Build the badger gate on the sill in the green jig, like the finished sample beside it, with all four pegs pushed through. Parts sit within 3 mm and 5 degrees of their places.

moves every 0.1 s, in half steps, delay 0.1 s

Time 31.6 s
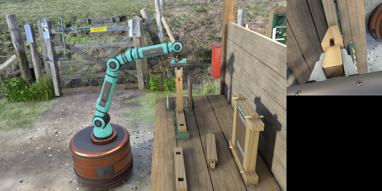C522 R556658719500600500400500507030

hold
hold
R496498500500500500514
hold
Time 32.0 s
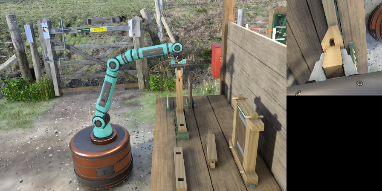C522 R556659719500600500400500507030

hold
hold
R498496500500500500508
R498476500
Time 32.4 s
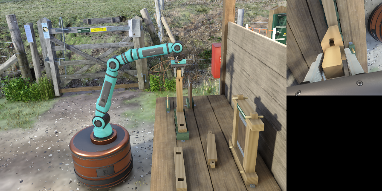C522 R556659719500600500400500507052

R498452500500500500512
R498422500
R498404494500502500500
R502404474498516496500
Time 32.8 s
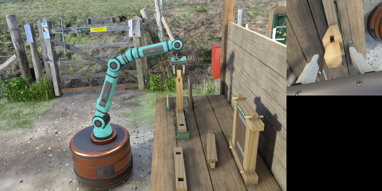C522 R556652719500600500400500507064

R510420445493536492500
R520462410491560487500
R529506385488578484504
R533542370485588479500
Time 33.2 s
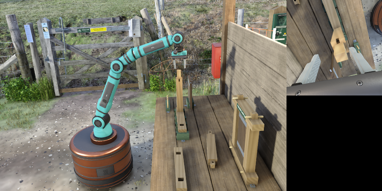C522 R559641710504600496404504526064

R536562370485592475503
R538574371485594474500
R538580374486592474505
R540586376485592473500
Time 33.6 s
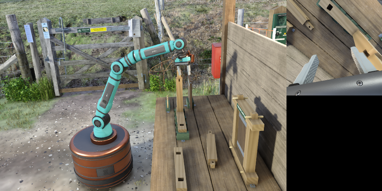C522 R565651690511598485429518568076

R541588377486590474505
R540590379487590471500
R539592378487590470503
R537590379486590469500
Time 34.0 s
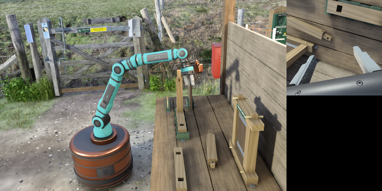C522 R571665671514595473472530591084

R536590381487588468503
R536592381485588468500
R536592383485586467500
R534594382486586466500
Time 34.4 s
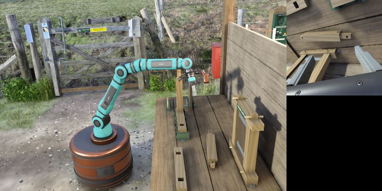C522 R577679653513591460522537590087

R534594382485586465500
R533594383486586465500
R535594384484584465500
R534596386484584463500
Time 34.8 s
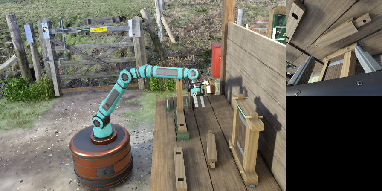C522 R583693635507586449566534567087

R532596386482582463500
R528596388482582463500
R527598390482580461500
R526600394481578463500
